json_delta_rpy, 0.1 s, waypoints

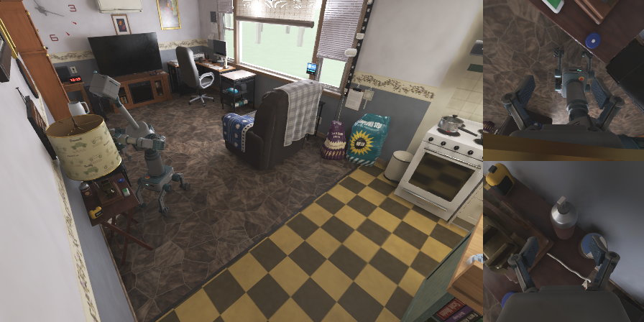R 635 -119 794, 73 13 -68, 18 -98 0, 87. L 436 122 896, 0 0 -100, 0 -100 0, 96. Base. Camera 1575 1529 1993, -77 -26 -59, -32 95 0

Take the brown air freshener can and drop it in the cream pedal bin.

{"right": {"position": {"x": 5.8, "y": 2.5, "z": -3.6}, "rotation": {"roll": 0.3, "pitch": -1.8, "yaw": 0.3}}, "left": {"position": {"x": 0.0, "y": -0.5, "z": 0.4}}}
